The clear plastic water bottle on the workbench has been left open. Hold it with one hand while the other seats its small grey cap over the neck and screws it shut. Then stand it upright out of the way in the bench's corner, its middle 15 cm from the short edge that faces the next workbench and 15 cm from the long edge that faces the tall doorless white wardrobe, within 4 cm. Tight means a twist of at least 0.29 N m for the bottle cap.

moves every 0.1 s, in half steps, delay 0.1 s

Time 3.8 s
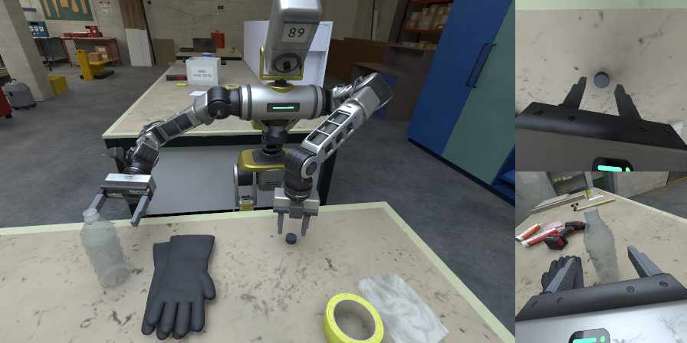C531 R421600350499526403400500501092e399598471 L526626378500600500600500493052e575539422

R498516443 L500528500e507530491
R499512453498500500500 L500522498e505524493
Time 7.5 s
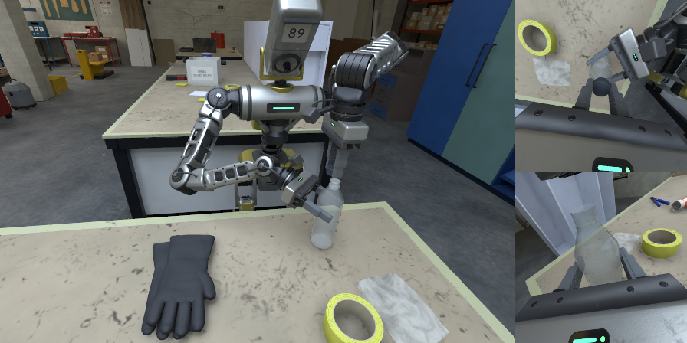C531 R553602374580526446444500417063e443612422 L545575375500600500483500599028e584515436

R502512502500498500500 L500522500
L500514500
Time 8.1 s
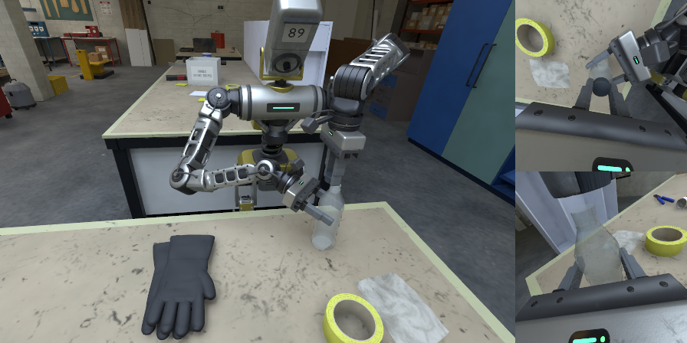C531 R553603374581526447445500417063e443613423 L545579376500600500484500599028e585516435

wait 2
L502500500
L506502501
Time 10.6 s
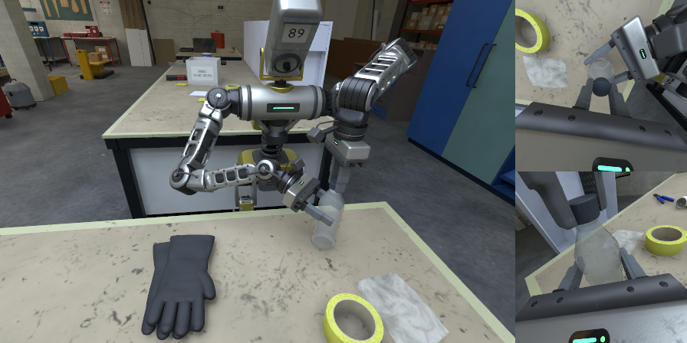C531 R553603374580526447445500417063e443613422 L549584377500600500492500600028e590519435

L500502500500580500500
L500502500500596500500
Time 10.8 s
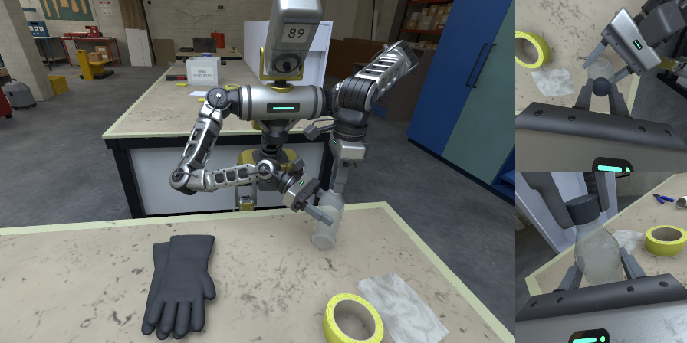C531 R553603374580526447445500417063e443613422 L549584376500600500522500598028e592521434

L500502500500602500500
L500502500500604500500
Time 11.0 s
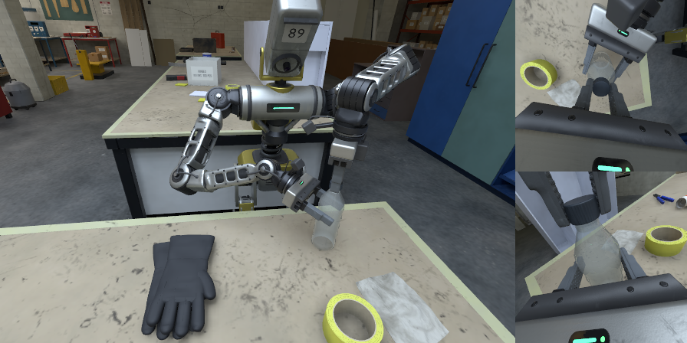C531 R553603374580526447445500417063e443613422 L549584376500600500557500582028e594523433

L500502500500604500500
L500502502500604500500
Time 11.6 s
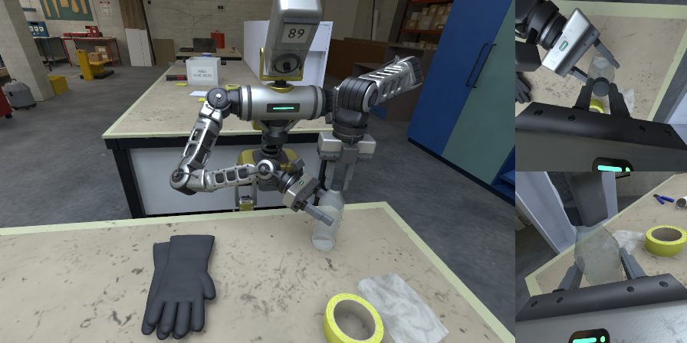C531 R553603374580526447445500417063e443613422 L549584376500600500597500477028e597529430

L502502502500602500500
L500502502500604500500
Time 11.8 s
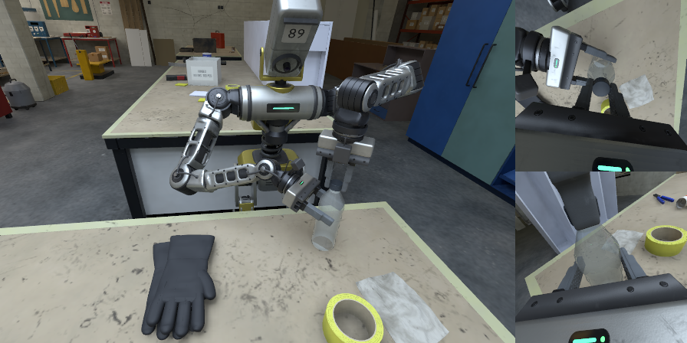C531 R553603374580526447445500417063e443613422 L549584377500600500581500441028e598531429

L502502500502604500500e503512494
L502502500502604500500
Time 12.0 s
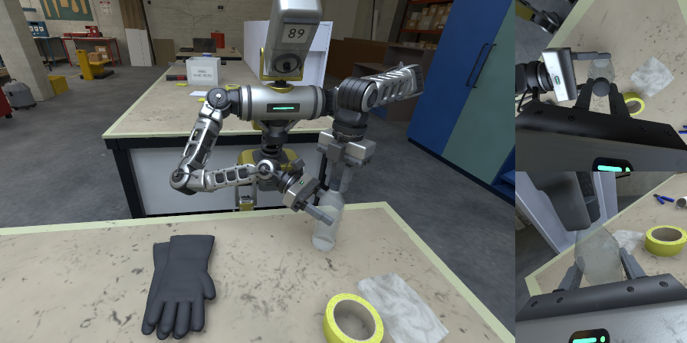C531 R553603374580526447445500417063e443613422 L549584377500600500552500415028e598533429

L500502500500604500500
L500502500500604498500
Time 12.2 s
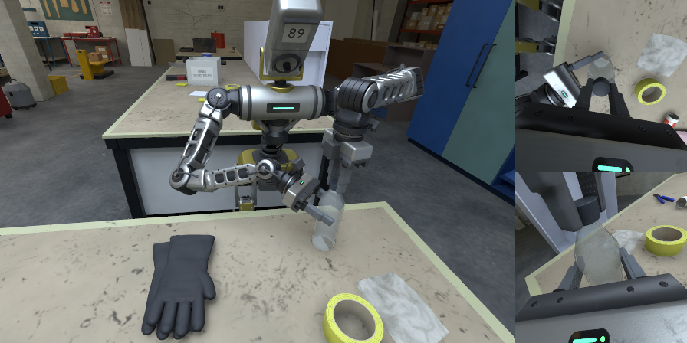C531 R553603374580527447445500417063e443612422 L549584377500600500515500401028e599534428

L502502500500604500500
L502502500500602500500
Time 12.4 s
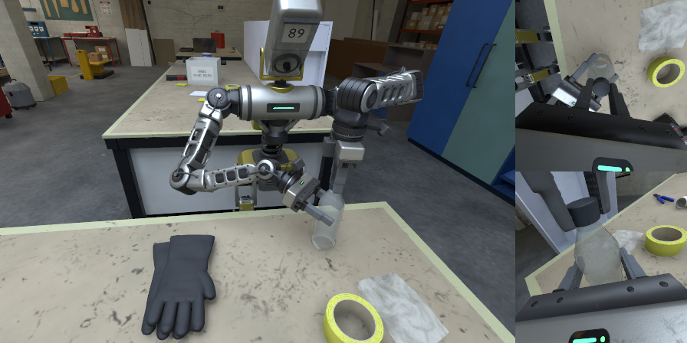C531 R553603374580526447445500417063e443613422 L548584377500600500475500403028e599536428

L502502500500590498500
L500502500500578498500e498504498
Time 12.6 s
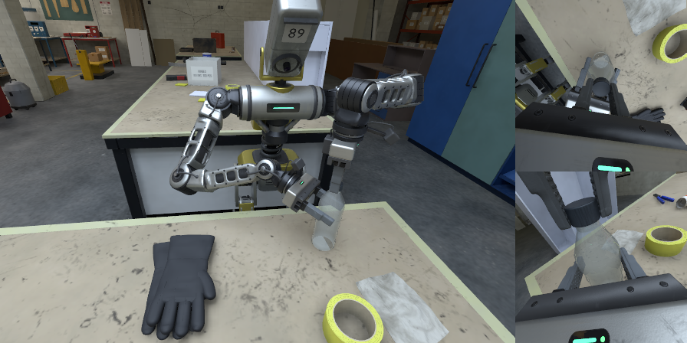C531 R553603374580526447445500417063e443612422 L549584377500600500443500418028e600538427

L500502500500572500500
L502502500500572500500
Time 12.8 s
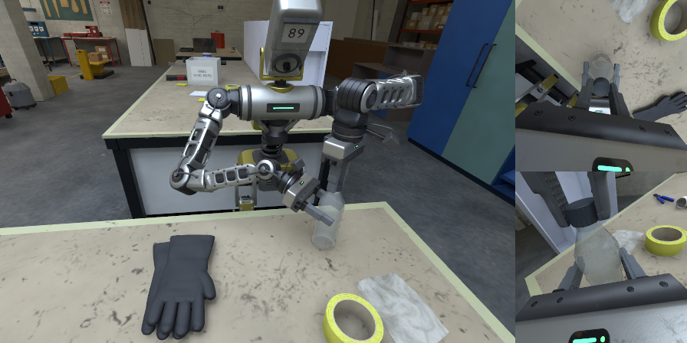C531 R553603374580526447445500417063e443613422 L549585377500600500423500436028e600538427

L502502500500572500500
L500502500500572500500
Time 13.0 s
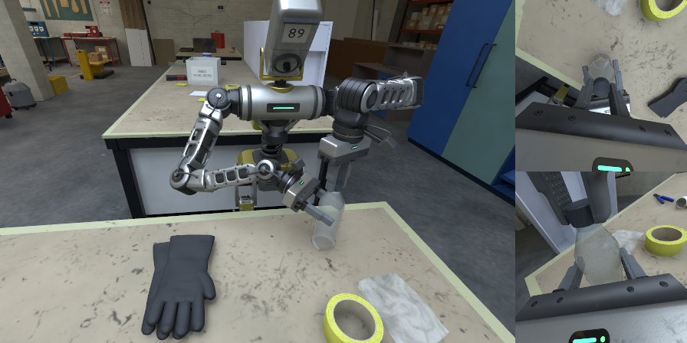C531 R553603374580526446444500417063e444613422 L549585377500600500409500459028e600539427

L500502500500572498500
L500502500500568498500
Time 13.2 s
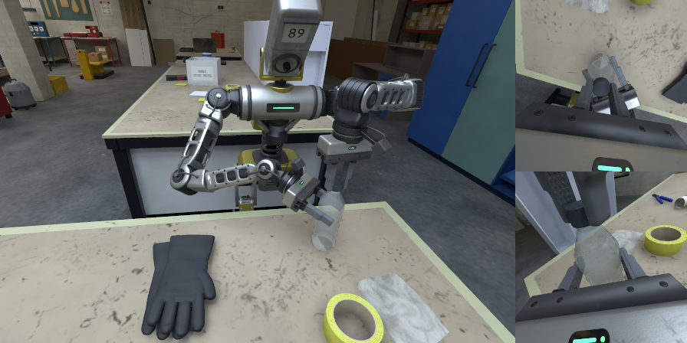C531 R553603374580526446444500417063e444613423 L549585377500600500401500484028e600540426

L500502500500546500500
L502502500
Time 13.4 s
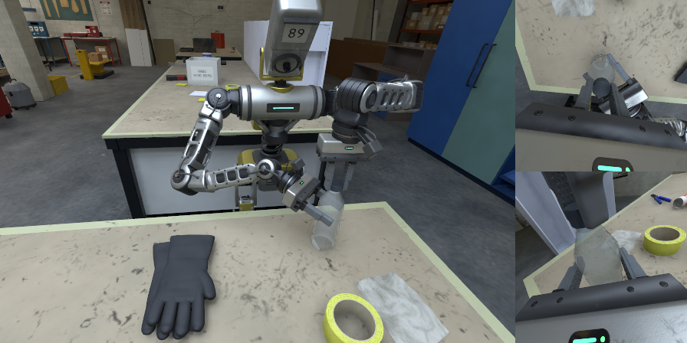C531 R553603374579526445443500418063e444613423 L548585377500600500400500501028e600541426

hold
hold
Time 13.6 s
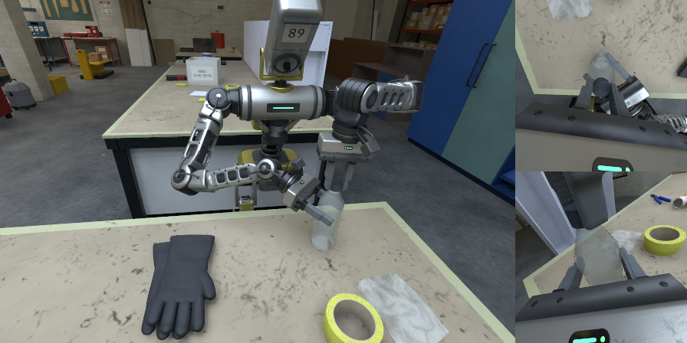C531 R553603374579526445443500418062e444613423 L548585377500600500400500502028e600541426

R500500500500500500500
hold
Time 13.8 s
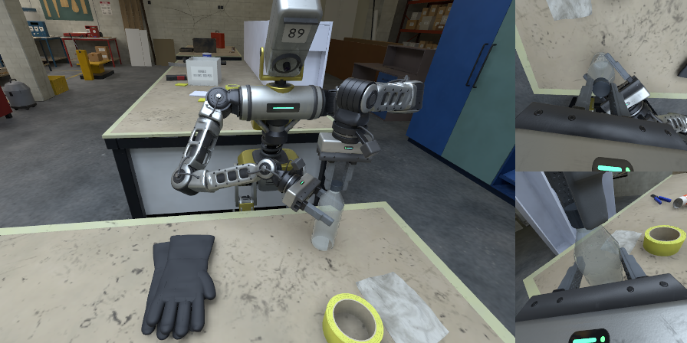C531 R553603374579526444442500419062e445614423 L549585377500600500400500503028e600541426

hold
hold
R500500500500500500500
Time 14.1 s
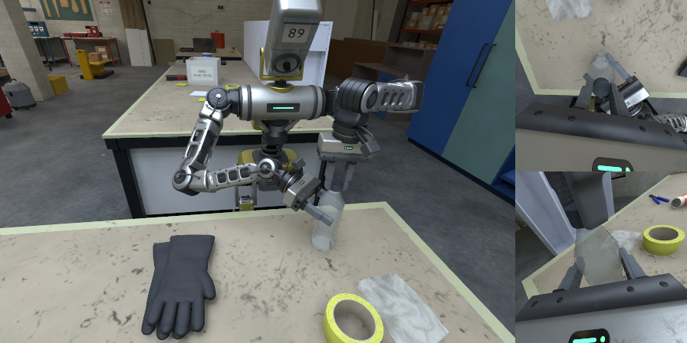C531 R553603374578526444442500419062e445614423 L549585377500600500400500503028e600541426

hold
hold
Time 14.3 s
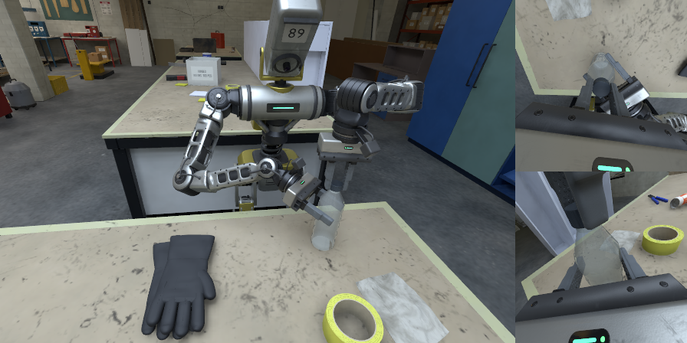C531 R553603374578526443441500419062e445614423 L549585377500600500400500504028e600541426

hold
R500500500500498500522
hold
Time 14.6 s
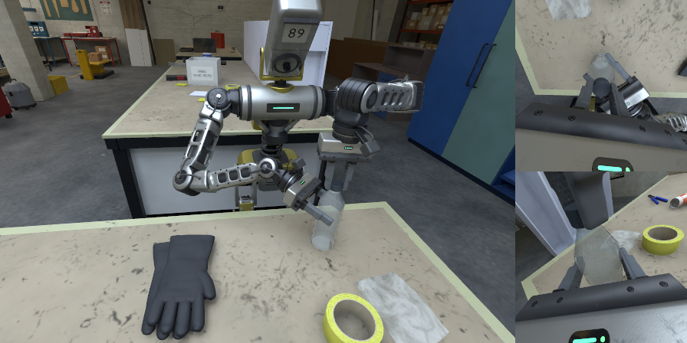C531 R553603374578526443441500419063e445614423 L549585377500600500400500504028e600541426

hold
hold
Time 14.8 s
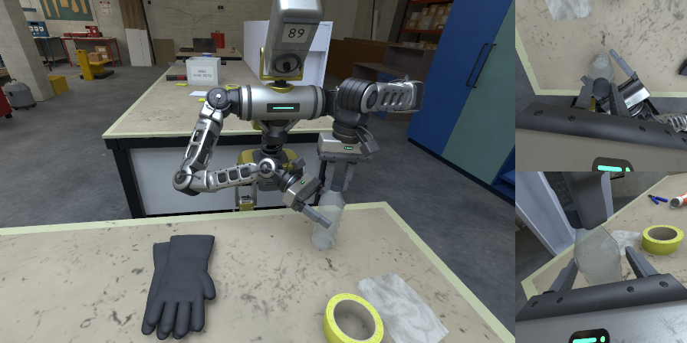C531 R553603373578526443441500419084e445614423 L549585377500600500400500505028e600541426

R497498504500498500500 L500498498
R482492513500492500500 L502486498
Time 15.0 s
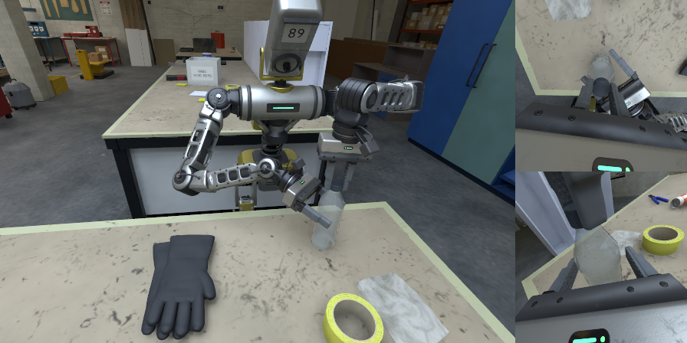C531 R553603374578526444442500419084e444614423 L549585377500600500400500505028e600541426

R464482527 L510474501500498498500
R441470542 L533474509500492498500
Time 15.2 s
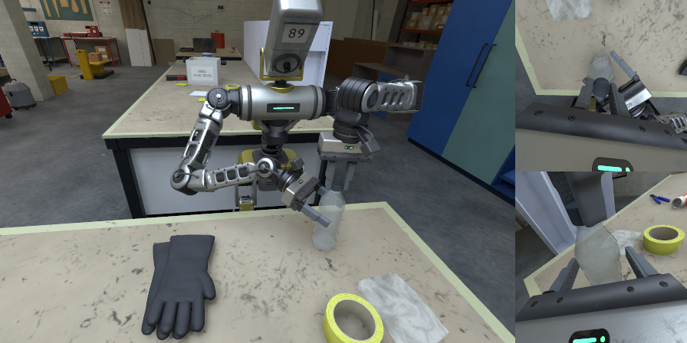C531 R550602375580527446444500417084e439612423 L549583376500600500400500504028e600540426

R430464552 L556480514500488500500
R428464552 L570490517500486502500
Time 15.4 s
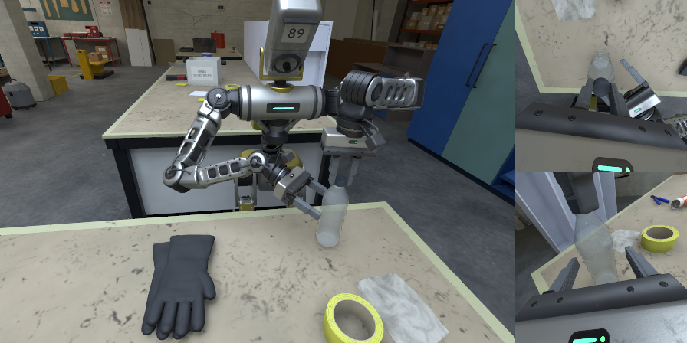C531 R543598381580526446444500417084e431609426 L554580378501600500400501501028e605539429

R434468547e433474530 L574498519500484500500
R453478533e452480525 L574500517500484500500
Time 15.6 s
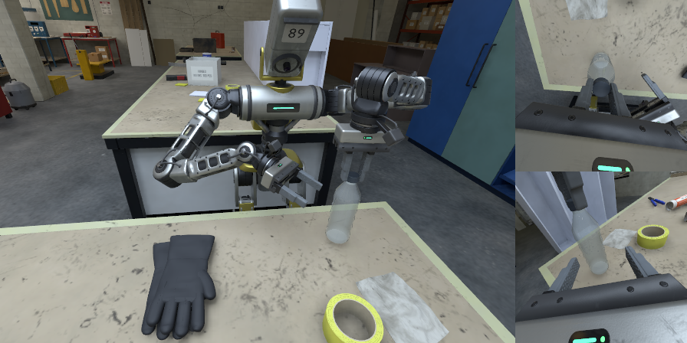C531 R535594386580526446444500417084e424606429 L562579380500600500400500495028e612539432

R471486520e469486516 L574500517502484500500
R487494508 L572502517502484500500
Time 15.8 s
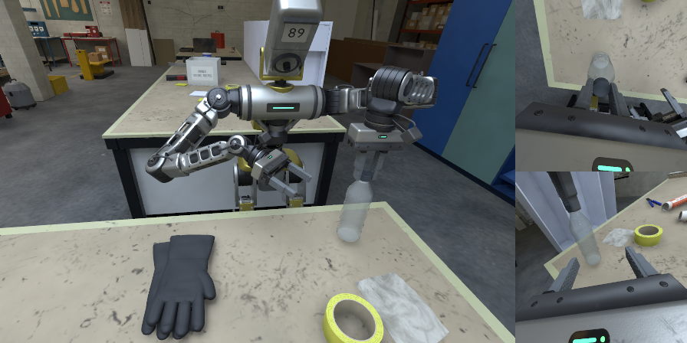C531 R530592390580526446444500417084e420605431 L570579382500600500401500489028e617540436

L564504516500486500500
L549516511500490498500
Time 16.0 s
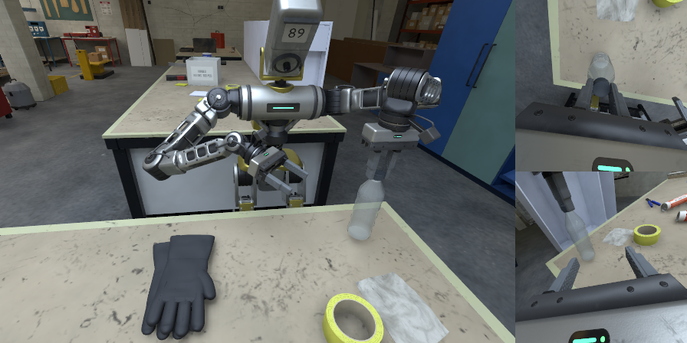C531 R529592390580526446444500417084e419604431 L578580384500600500401500483028e622541440

L529526506
L512524502500498500500
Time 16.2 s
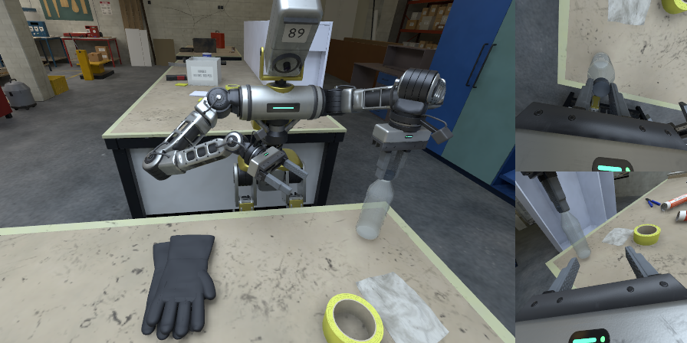C531 R529592390580526446444500417084e419605431 L583582385501600500402501480028e625543441

R500500500 L502516500
L500508500
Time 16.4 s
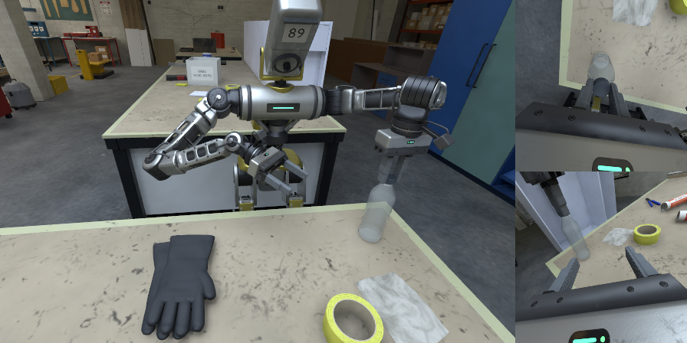C531 R529592390580526446444500417084e419605431 L584584385500600500402500479028e625544442

hold
hold
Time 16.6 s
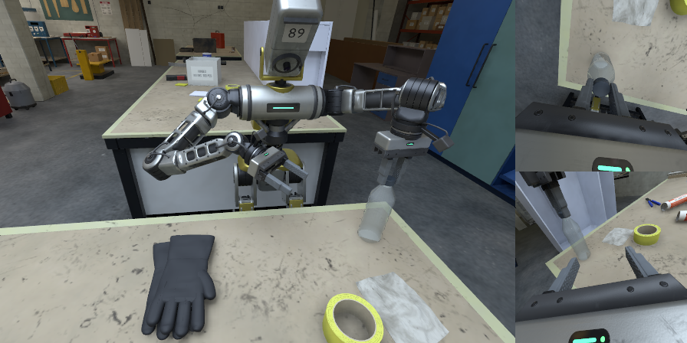C531 R529592390580526446444500417084e419605431 L584585385500600500402500479028e625544442

L500502500500500500522
hold
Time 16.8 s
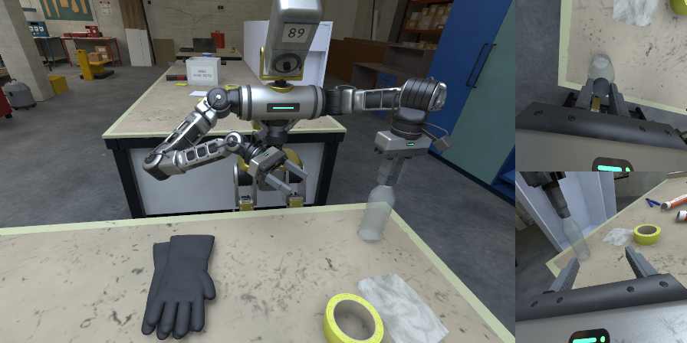C531 R529592390580526446444500417084e420605431 L584585385500600500402500479043e625544442

hold
hold
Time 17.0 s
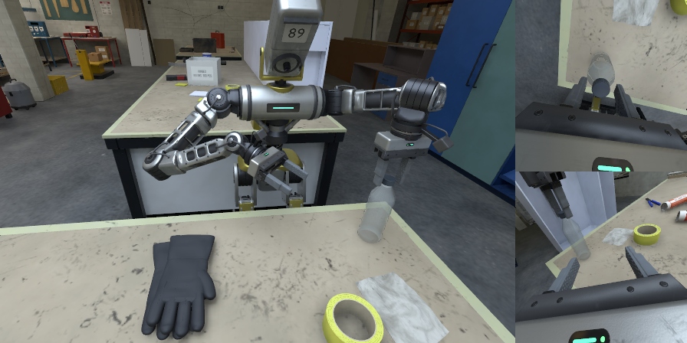C531 R529592390580526446444500417084e419605431 L584585385500600500402500479050e625544442

L500494500
L500476500
L499454506
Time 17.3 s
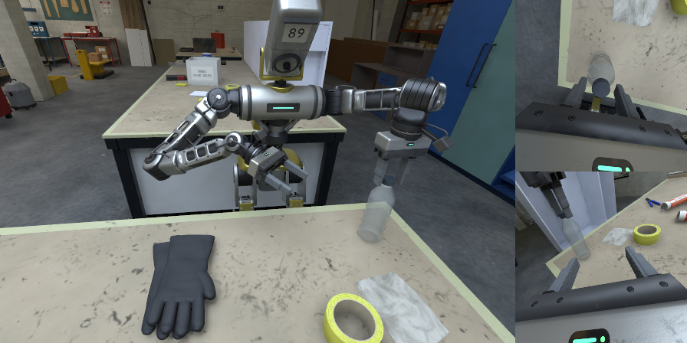C531 R529592390580526446444500417084e419605431 L584584385500600500402500479050e625543442

L497434518e494462511
L496428528e495448521
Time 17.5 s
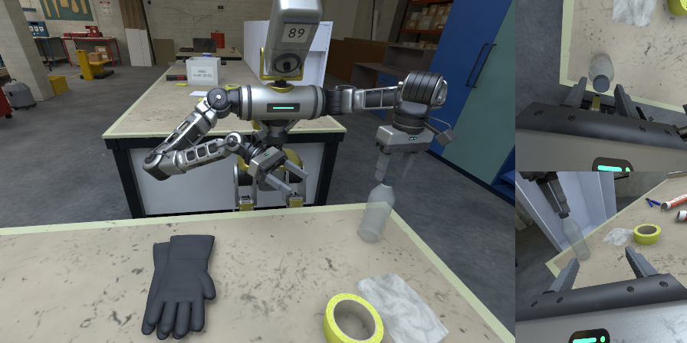C531 R529592390580526446444500417084e419605431 L584578386500600500402500479050e625539443

L496444528e497460520
L499468520
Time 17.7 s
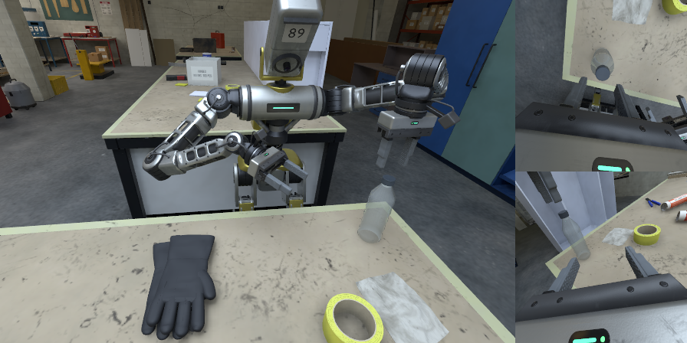C531 R529592390580526446444500417084e420605431 L583570389500600500402500479050e624534445

L501488508
hold
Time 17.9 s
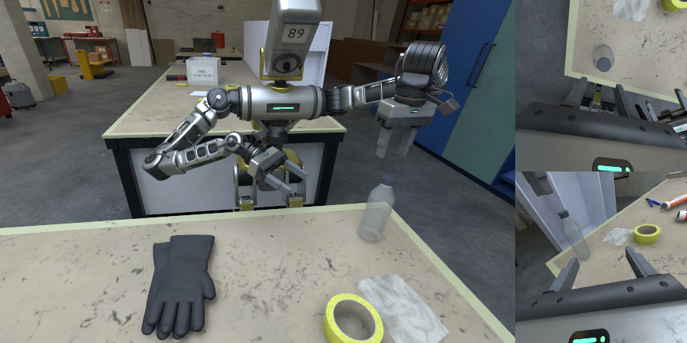C531 R529592390580526446444500417084e420605431 L583567391500600500402500479050e624534446

hold
hold
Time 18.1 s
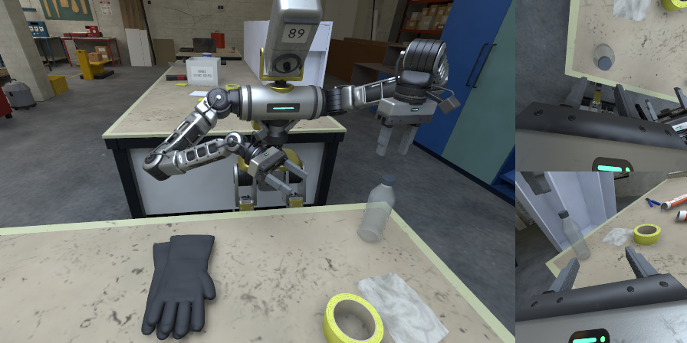C531 R529592390580526446444500417084e420605431 L583567391500600500402500479050e624534446

hold
hold
